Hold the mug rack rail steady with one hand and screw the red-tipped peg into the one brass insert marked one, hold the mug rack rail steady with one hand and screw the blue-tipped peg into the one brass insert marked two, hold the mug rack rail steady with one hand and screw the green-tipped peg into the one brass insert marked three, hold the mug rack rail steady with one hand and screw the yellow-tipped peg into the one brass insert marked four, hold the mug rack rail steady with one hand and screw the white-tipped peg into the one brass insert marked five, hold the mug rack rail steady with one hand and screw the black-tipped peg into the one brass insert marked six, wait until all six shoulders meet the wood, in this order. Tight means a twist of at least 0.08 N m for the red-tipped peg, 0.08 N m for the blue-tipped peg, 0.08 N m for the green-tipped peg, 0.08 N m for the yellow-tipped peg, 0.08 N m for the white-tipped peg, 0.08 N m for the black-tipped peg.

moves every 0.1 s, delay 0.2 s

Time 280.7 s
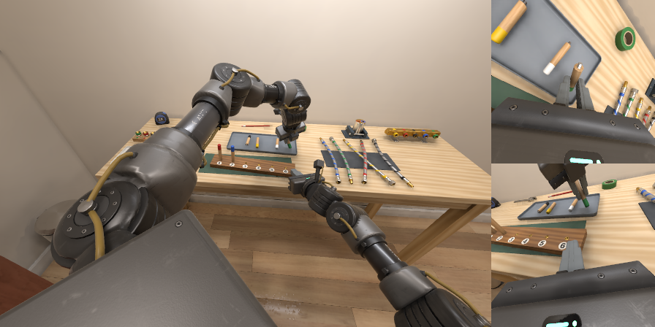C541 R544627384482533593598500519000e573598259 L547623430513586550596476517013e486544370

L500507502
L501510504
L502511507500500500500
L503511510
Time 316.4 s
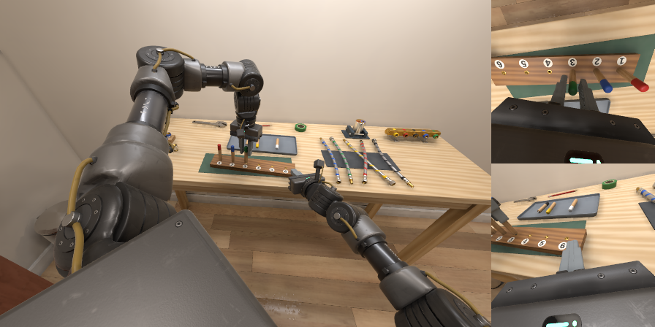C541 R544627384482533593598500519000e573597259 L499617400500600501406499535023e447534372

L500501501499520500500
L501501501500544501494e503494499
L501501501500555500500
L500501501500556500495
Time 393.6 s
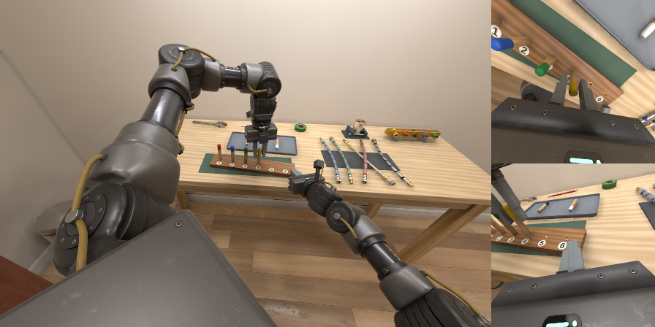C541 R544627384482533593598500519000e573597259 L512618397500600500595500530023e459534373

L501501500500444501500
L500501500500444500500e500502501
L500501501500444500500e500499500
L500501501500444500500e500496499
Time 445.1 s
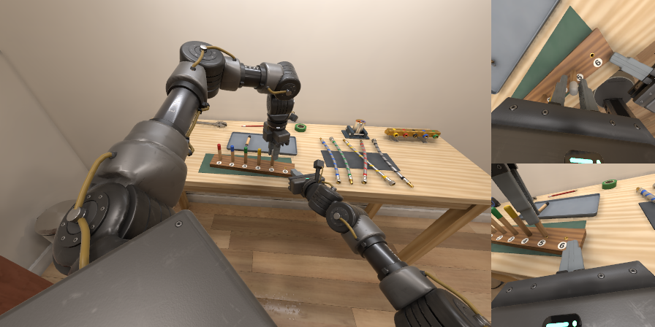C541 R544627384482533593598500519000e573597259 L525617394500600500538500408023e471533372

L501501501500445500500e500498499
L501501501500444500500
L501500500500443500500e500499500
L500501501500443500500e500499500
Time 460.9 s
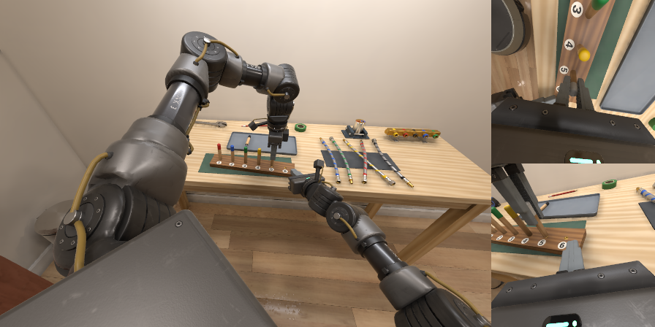C541 R544627384482533593598500519000e573597259 L525618395500600500529500596013e472528370

L500501501500557500500e501499500
L500501501501557500500e500501501
L500501501501556500500
L500501501500556500500e500501500
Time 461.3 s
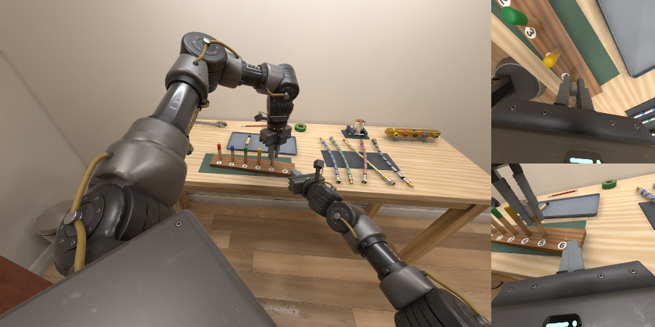C541 R544627384482533593598500519000e573597259 L525618394500600500586500552013e472529370

L501501501500556500500
L501501501500557500500e500501500
L500501501501557500500
L500501501500556500500e498503501
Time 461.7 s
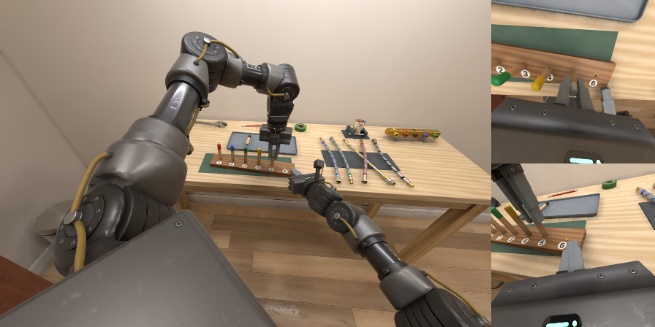C541 R544627384482533593598500519000e573597259 L525618394500600500596500472013e472529370

L500501501500557500500
L501501501500556500500e500500500
L501501501500556500500
L501501501500556500500e499502501
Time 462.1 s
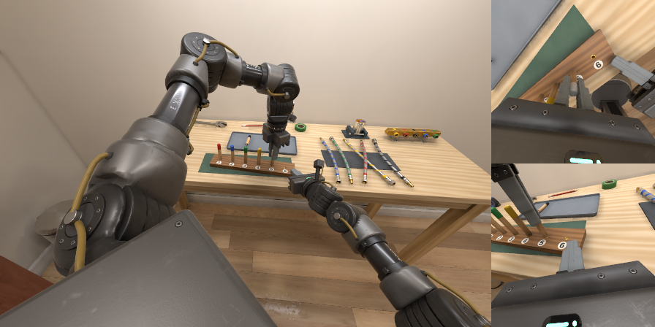C541 R544627384482533593598500519000e573597259 L525618394500600500534500406013e472529370

L500501501500557500500
L500501501500557500500e499500500
L500501501500557500500e499501500
L501501501500556500500
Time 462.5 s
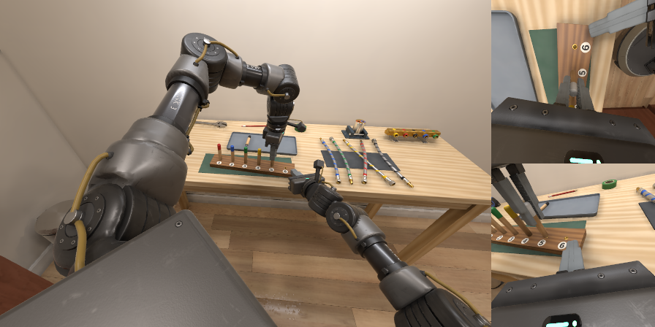C541 R544627384482533593598500519000e573597259 L525619394500600500453500412013e472529370

L501501501500553500500
L501501501500533500500
hold
L500501501500502500500
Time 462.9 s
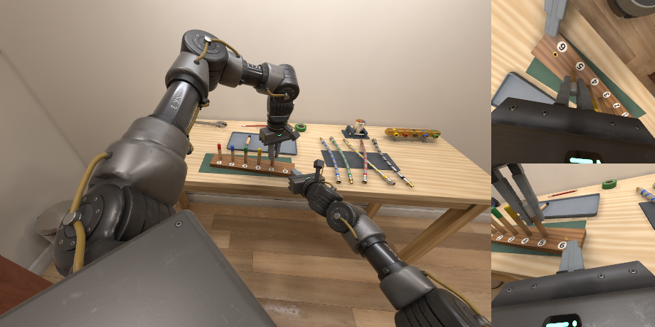C541 R544627384482533593598500519000e573597259 L525618394500600500405500469013e473528370

hold
hold
L500501501500499500514
L501501501500495500510
L501501501500476500500
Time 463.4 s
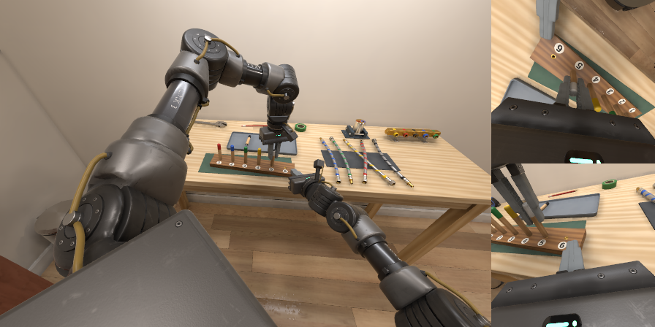C541 R544627384482533593598500519000e573597259 L525618394500600500404500474013e473527370

L501501501500456500500
L500501501500445500500
L500501500500444500500
L500501501500444500500
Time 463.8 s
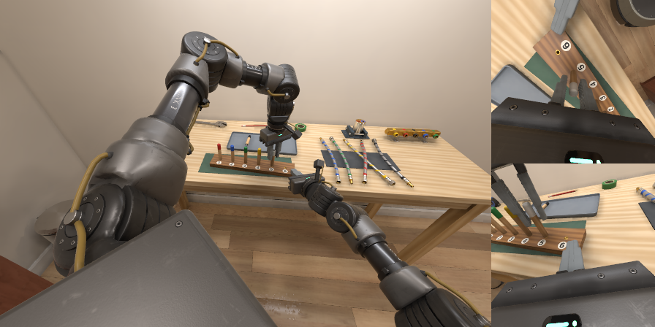C541 R544627384482533593598500519000e573597259 L525618395500600500418500443023e472529370

L500501501500444500500
L501501501500444500500
L501501500500444500500e500500500
L500501501500444500500
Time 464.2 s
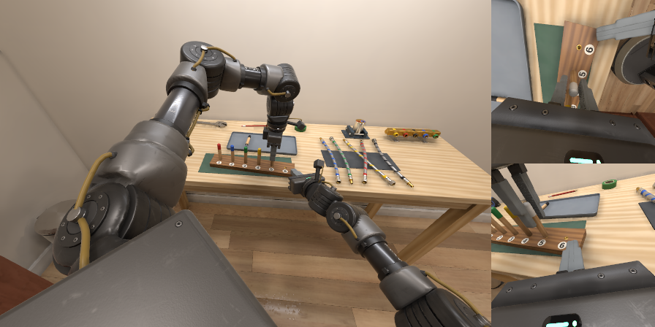C541 R544627384482533593598500519000e573597259 L525618395500600500487500401023e471533372

L500500500500444500500e500496499
L500501501500444500500
L501500501500444500500e500500500
L500502501500444500500e500497499
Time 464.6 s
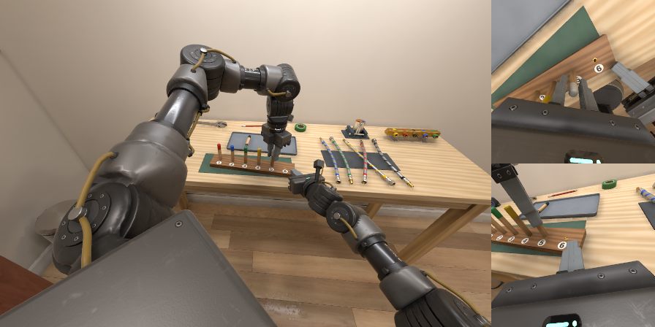C541 R544627384482533593598500519000e573597259 L525619394500600500564500423023e471534372

L501501501500444500500
L501500500500444500500e500501500
L500501500500444500500e499500500
L500501501500444500500e499500500
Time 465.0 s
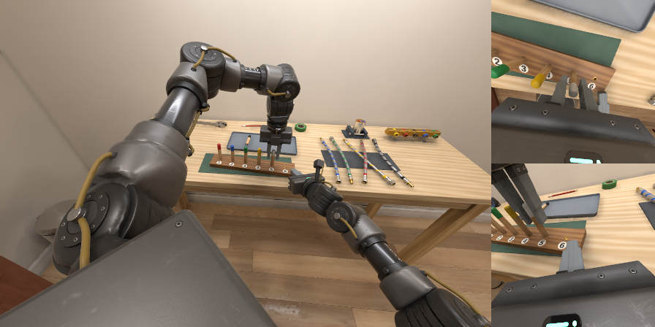C541 R544627384482533593598500519000e573597259 L525618395500600500600500496023e471533372

L500501501500444500500e500499500
L501501501500443500500
L501501501500444500500e500497499
L500501501500444500500
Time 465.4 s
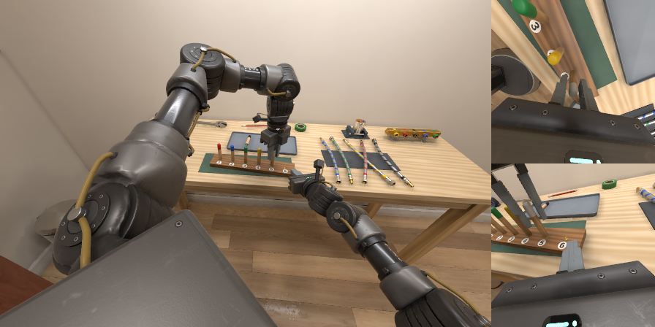C541 R544627384482533593598500519000e573597259 L525619394500600500578500563023e471533372

L500500500500444500500e499501500
L500501500499444500500e499500500
L501501501500444499500
L501501501500443500500e500497499
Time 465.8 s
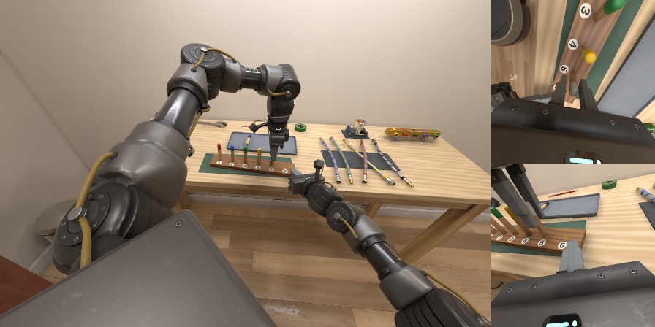C541 R544627384482533593598500519000e573597259 L525619394500600501506499600023e471534372

L500501501500443500500
L501500501500444500500
L500501501500448500493e498507502
L500501501500466500500
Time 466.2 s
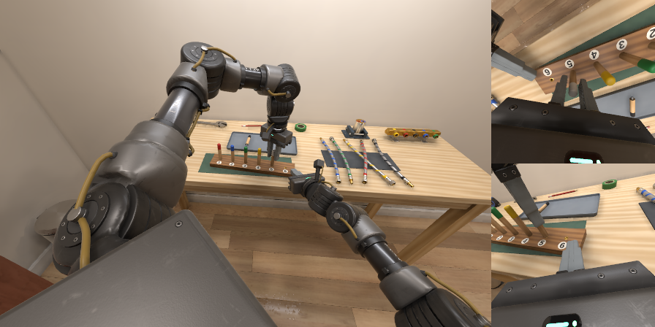C541 R544627384482533593598500519000e573597259 L525618394500600501423500564023e471533372

L500501501500491500500
L500501500500521500493
L500501501500544500494e500492498
L500501501499554500495
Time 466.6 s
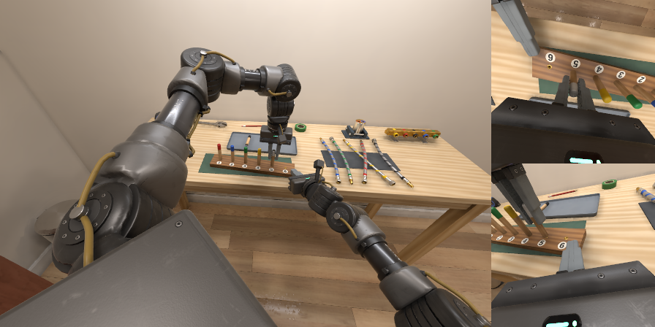C541 R544627384482533593598500519000e573597259 L525619394500600501402500519016e471536372

L500501501500556500500
L500501501500556501495
L500501501500556501500e504490497
L500501501500556501500
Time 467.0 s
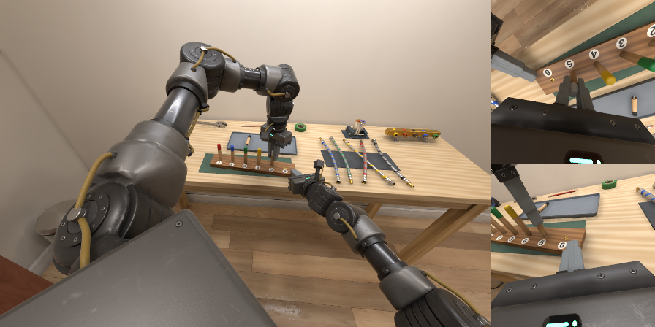C541 R544627384482533593598500519000e573597259 L525619395501600500440500580013e471533372

L500501501500557501500
L500501501500557501500e501498499
L500501501500556500500
L500501501500556500500e500500500
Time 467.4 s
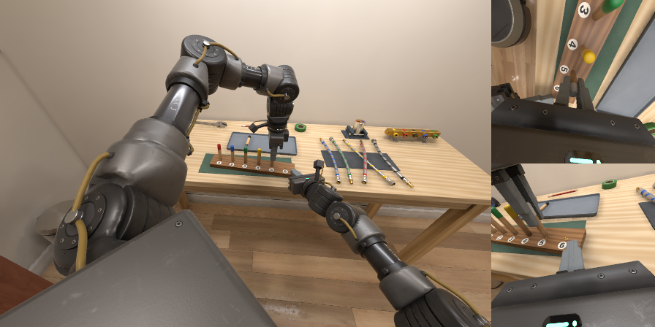C541 R544627384482533593598500519000e573597259 L525619394500600500519500598013e472530371

L500501501501556501500
L500501501501557500500e500500500
L500501501500556500500e499503501
L500501501500556500500
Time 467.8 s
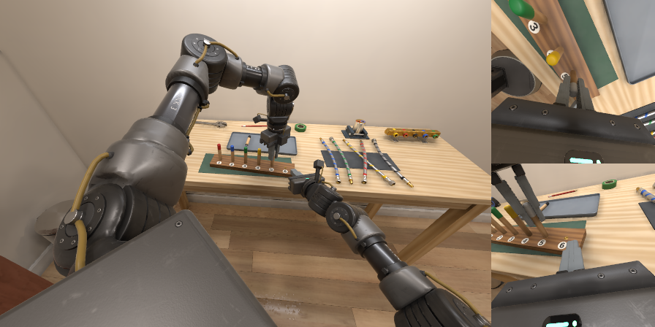C541 R544627384482533593598500519000e573597259 L525619394500600500585500552013e472529370

L500501501500556500500e500500500
L501501501501556500500e500503501
L501501501500557500500
L500501501500557500500e499500500
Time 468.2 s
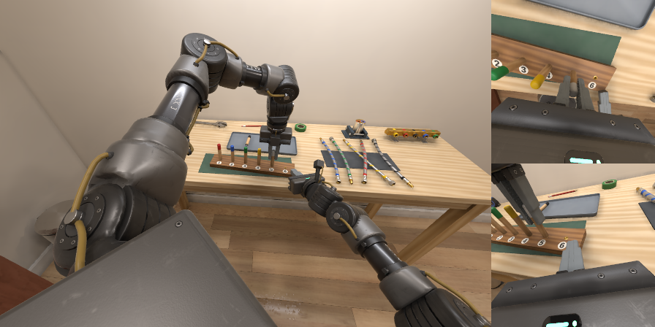C541 R544627384482533593598500519000e573597259 L525619394500600500596500472013e472529370

L501501501500556500500
L500501501500556500500e499500500
L500501501500556500500
L501501501500556500500e499503501
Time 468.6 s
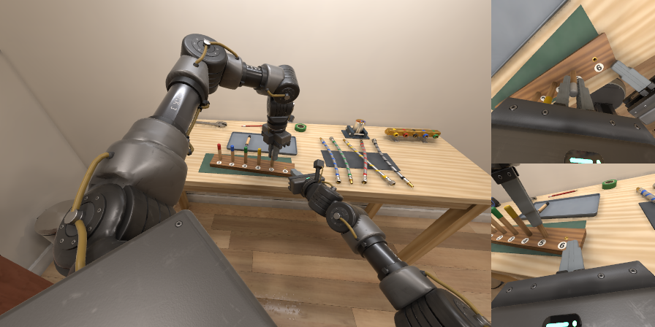C541 R544627384482533593598500519000e573597259 L525619394500600500544500410013e473529370

L501501501500556500500
L501501501500556500500
L501501501500557500500e499500500
L501501501500557500500
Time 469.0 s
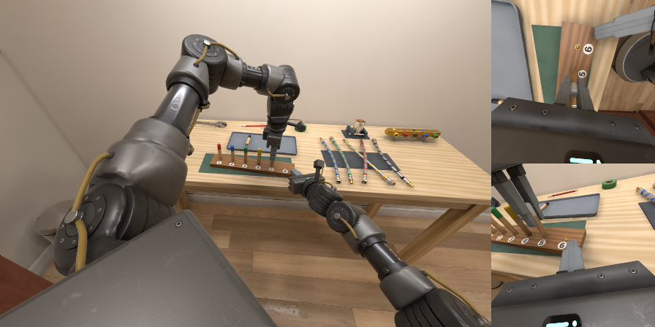C541 R544627384482533593598500519000e573597259 L525619394500600500463500407013e472529370

L500501501500552500500
L500501501500533500500
L500500501500513500500
hold
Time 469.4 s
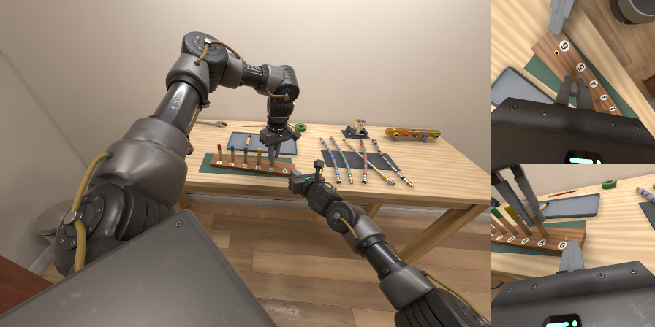C541 R544627384482533593598500519000e573597259 L525619394500600500407500463013e473528370

hold
hold
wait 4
L500499501500499500514
L500499501500495500510
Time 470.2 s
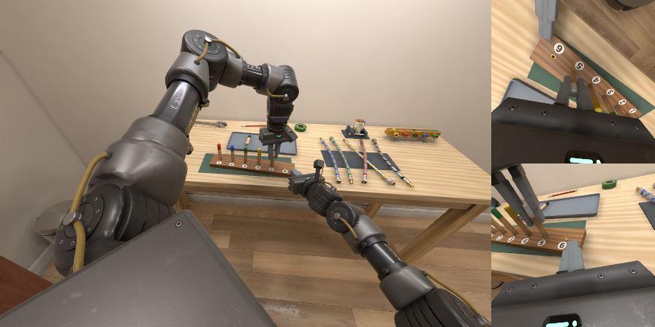C541 R544627384482533593598500519000e573597259 L525619394500600500404500474013e473528370

L500500501500476500500
L501501500500456500500
L501501500500446500500
L500501501500444500500
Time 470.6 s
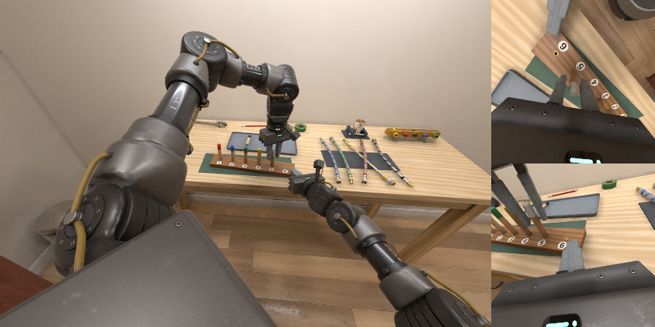C541 R544627384482533593598500519000e573597259 L525619395500600500413500451023e472528370

L500501501500444500500
L500501501500444500500
L501501501500444500500e499504501
L500501500500444500500e500500500
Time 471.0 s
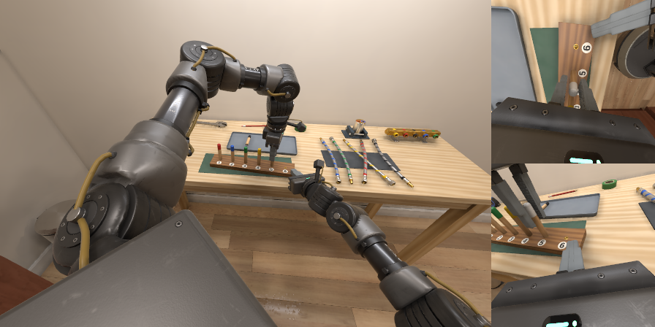C541 R544627384482533593598500519000e573597259 L525619394500600501476501403023e471533371

L501501500500444500500
L501501501500444500500e500501500
L500501501500444500500e500497499
L500500501500444500500
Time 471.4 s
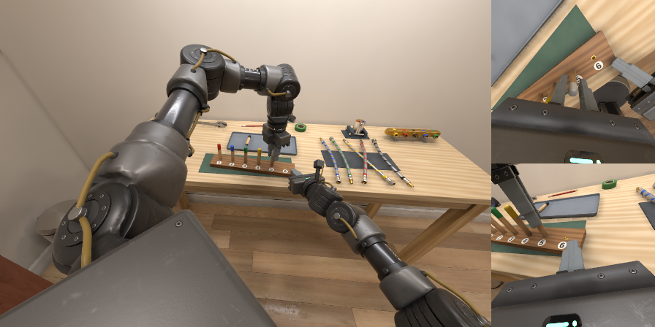C541 R544627384482533593598500519000e573597259 L525619394500600501547501412023e471534372

L500501501500444500500e500500500
L500501501500443500500
L501500500500443500500e500497499
L500501500500444500500
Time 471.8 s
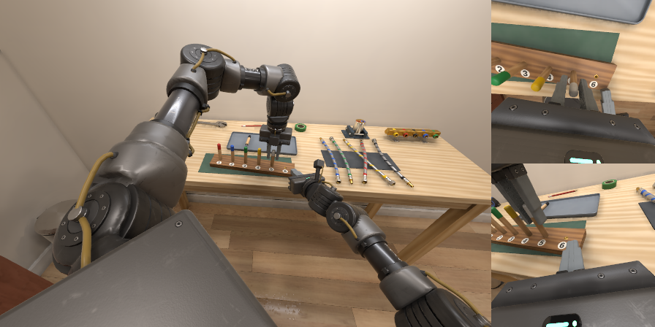C541 R544627384482533593598500519000e573597259 L525619395500600500599500485023e471534372

L501501501500444500500e500497499
L500501501500444500500e500499500
L501500501500444500500
L500501501500444500500e500500500
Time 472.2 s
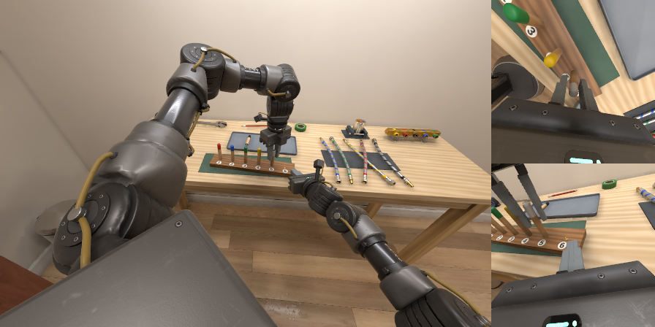C541 R544627384482533593598500519000e573597259 L525619394500600500578500563023e471534372

L500501501500443500500
L501501500500444500500e500497499
L500501500500444499500e500499500
L500500501500445499500e499499500
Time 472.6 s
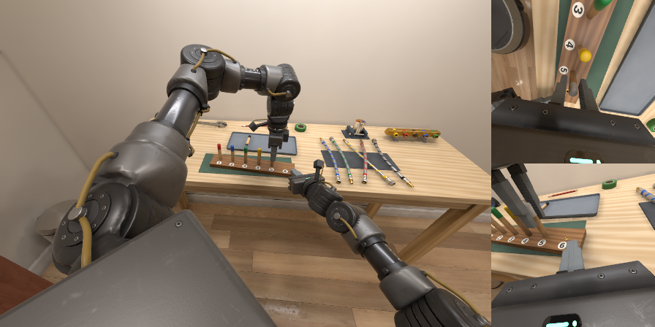C541 R544627384482533593598500519000e573597259 L525619394500600501506499600023e471534372

L500501501500444500500e500500500
L501501501500443500500
L501501501500443500500e499504501
L500501501499448499493
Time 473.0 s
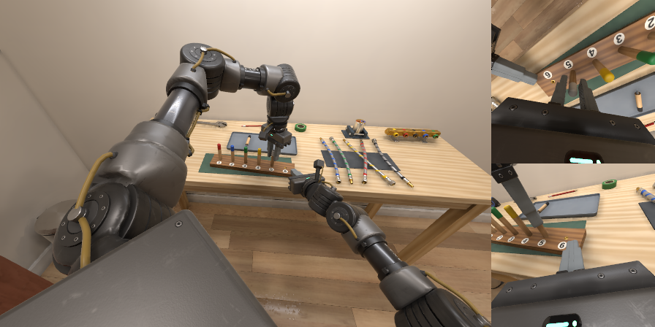C541 R544627384482533593598500519000e573598259 L525619394500600501430499572023e471534372

L500501500499467500500
L500501501500490500500
L500500501500519500493
L500500501500541500500
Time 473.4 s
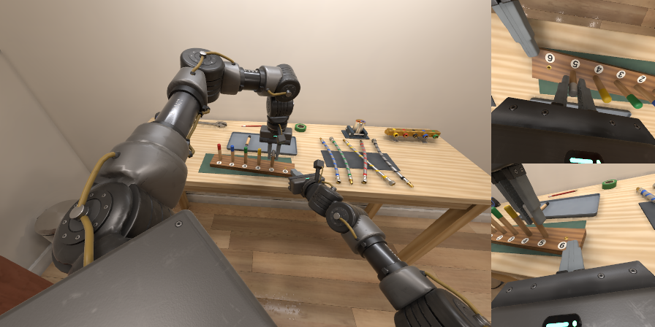C541 R544627384482533593598500519000e573597259 L525619394500600500402500520016e471536372

L500501501500551500495e502492498
L500501501500554500500
L500500501500554501495
L500500501500553501504e503490497
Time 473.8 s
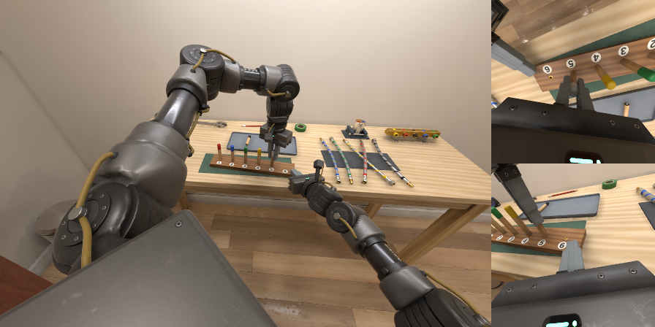C541 R544627384482533593598500519000e573597259 L525619395500600500429500570013e471534372

L500500501500553500500
L500500501500553500500
L500500501500553501500
L500500501501553500500
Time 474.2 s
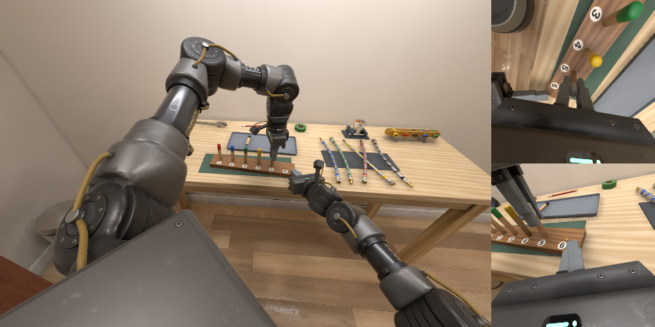C541 R544627384482533593598500519000e573597259 L525619394500600500500500600013e472531371

L500500501501553500500e499501500
L500500501500553501500
L500500501500552500500
L500500501500553500500e499501501
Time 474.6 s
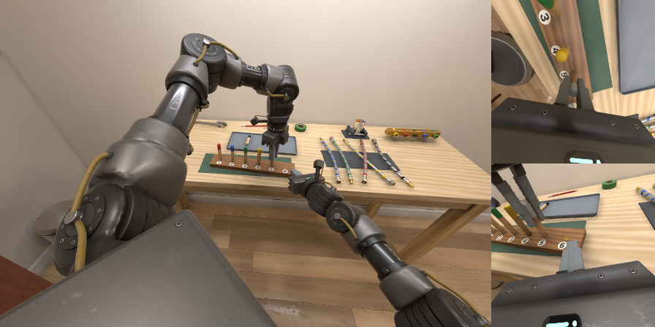C541 R544627384482533593598500519000e573597259 L525619394500600500571500571013e472529370

L500500501501554500500
L500500501500553500500e499500500
L500500501500553500500
L500500501500553500500e500501500
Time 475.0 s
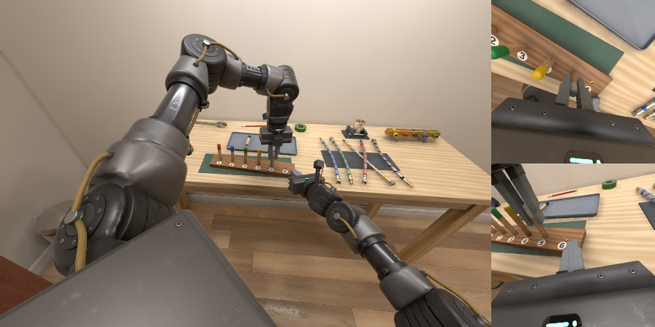C541 R544628384482533593598500519000e573597259 L525619394500600500599500510013e472530370

L500500501500552500500
L500500501500553500500e500500500
L500500501501553500500e499502501
L501500501500553500500
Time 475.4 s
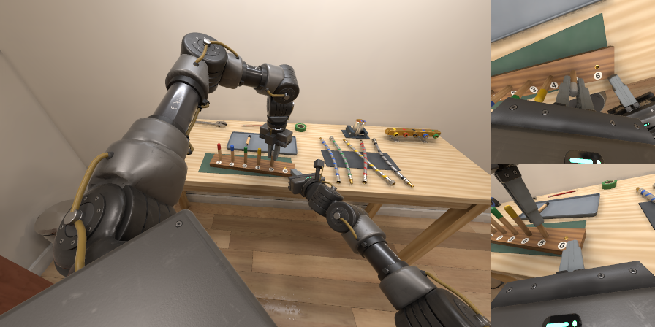C541 R544627384482533593598500519000e573597259 L525619394500600500571500430013e472529370

L500500501500553500500e500502501
L500500501500554500500
L500500501500553500500e499500500
L501500501500554500500
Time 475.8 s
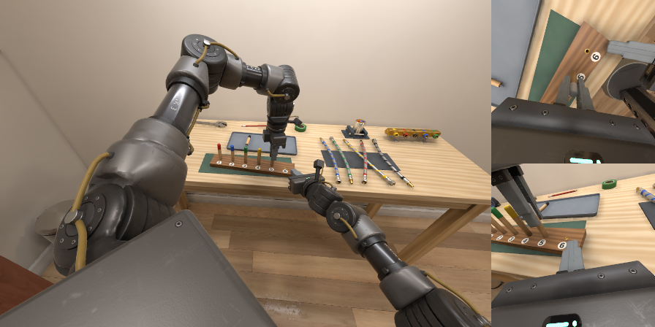C541 R544627384482533593598500519000e573597259 L525619394500600500501500400013e472530371

L501501500500554500500
L501501500500550500504e499500500
L500501501500531500500
L499501501500512500500
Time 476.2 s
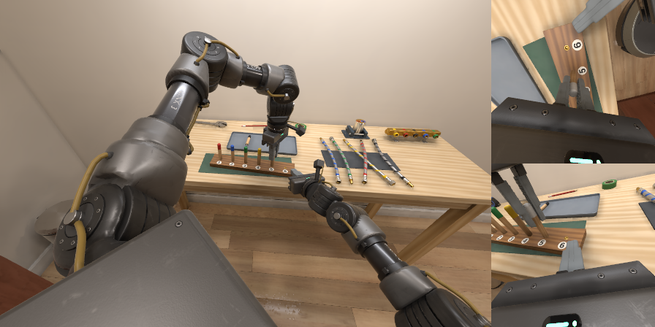C541 R544627384482533593598500519000e573597259 L525619394500600500431500428014e473528370

hold
L500501501
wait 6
L500502501500501500518
hold
hold
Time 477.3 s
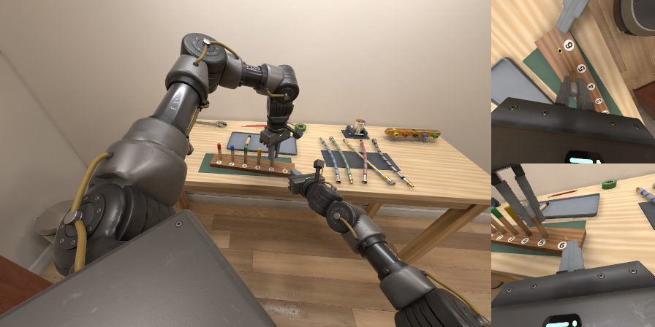C541 R544627384482533593598500519000e573597259 L525619394500600500419500442013e472529370

hold
hold
hold
L501500501500487500500
L501500501500465500500
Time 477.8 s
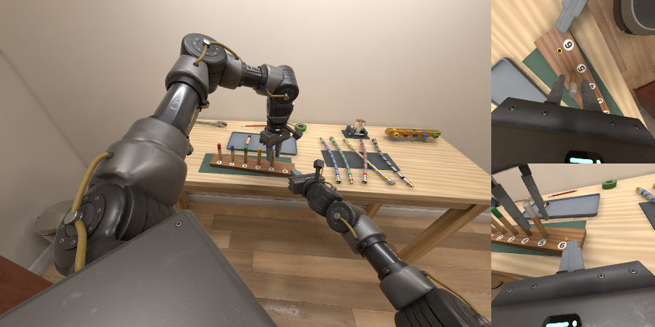C541 R544627384482533593598500519000e573597259 L525619394500600500418500443031e472529370

L500501501500449500500
L500501501500445500500
L500501501500444500500
L500500500500443500500e499504501
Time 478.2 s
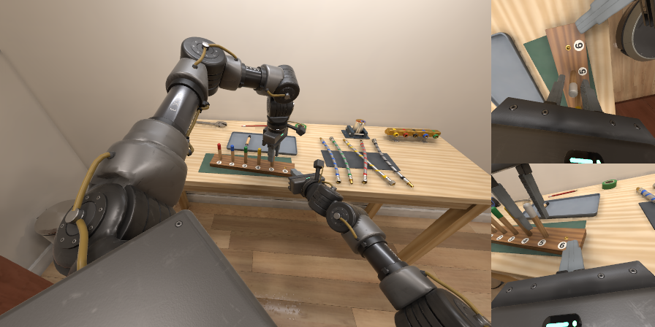C541 R544627384482533593598500519000e573597259 L525619394500600500450501413031e471531371

L500501500500443500500e500500500
L501501501500444500500
L501501501500444500500e501500500
L500501501500444500500
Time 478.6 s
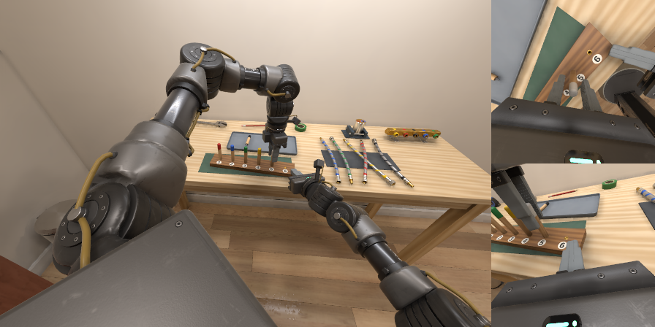C541 R544627384482533593598500519000e573597259 L525619394500600501530501405031e471533372

L501500500500444500500e499500500
L500501500500444500500e500497499
L501500501500444500500
L501500501500443500500e500500500
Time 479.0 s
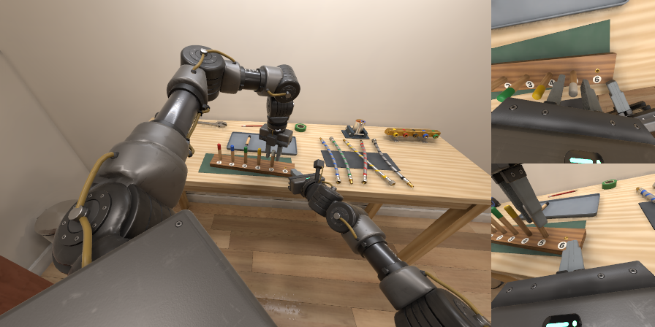C541 R544627384482533593598500519000e573597259 L525619394500600500591500459031e471535372

L500501501500443499500
L500501501500444500500e499497499
L500501500499444500500
L501500500500444500500e501500500
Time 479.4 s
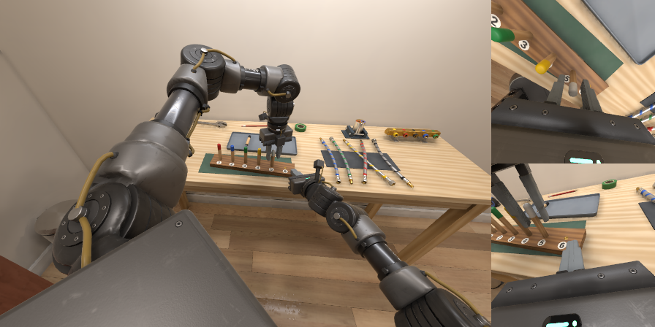C541 R544627384482533593598500519000e573597259 L525619394500600501592500540031e471535372

L500501501500444500500e500499500
L500501501500444500500
L500501501500443500500e500500500
L500501501500443500500e500497499
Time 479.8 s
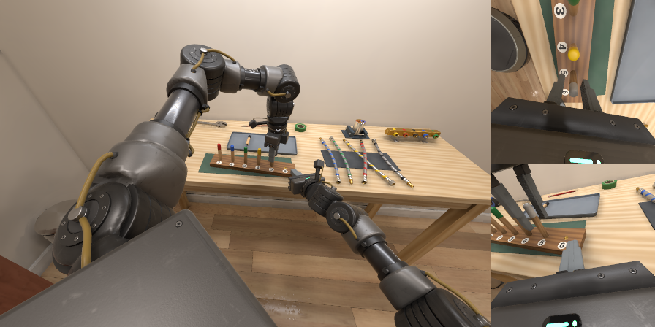C541 R544627384482533593598500519000e573597259 L525619394500600500533500594031e471534372

L501501500500444500500e500497499
L501501500500444500500e500500500
L501500501500444499500
L500501501500443499500e498507502
